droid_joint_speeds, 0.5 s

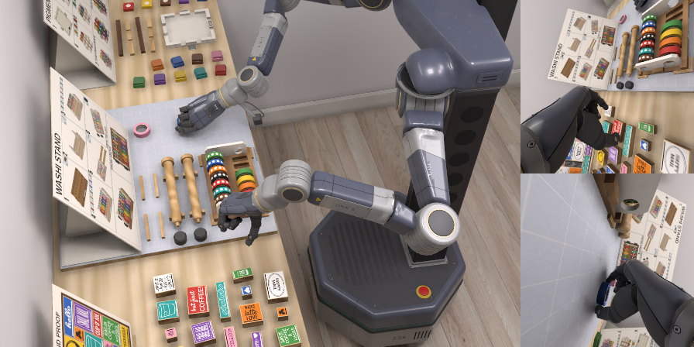R joints 33 67 -109 87 -1 -55 28, 614 -128 27, 60 -52 -61, 65 76 0, 31, tips 15 15 124, 15 79 126, 6 43 74, -10 40 66, -21 39 60. L joints 77 73 -74 97 75 -65 -33, 521 369 161, 22 26 -94, -75 66 0, 34, tips 15 -13 124, 15 -80 126, 6 -44 74, -10 -40 66, -21 -39 60. Torso joints 544. Base. Camera 567 1299 1476, -7 -64 -77, -99 13 -2

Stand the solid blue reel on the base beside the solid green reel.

[0.01, 0.04, 0.06, 0.06, 0.13, -0.05, -0.04, 0.88, -0.001, 0.011, 0.000, 0.002, -0.014, -0.002, 0.000, 0.000, 0.000, 0.000, 0.000, 0.000, 0.000, 0.000, 0.000, 0.00, 0.00, 0.00, 0.00, 0.00, 0.00, 0.00, 0.65, 0.000, 0.000, 0.000, 0.000, 0.000, 0.000, 0.000, 0.000, 0.000, 0.000, 0.000, 0.000, 0.000, 0.000, 0.000, 0.000, 0.000, 0.000, 0.000]
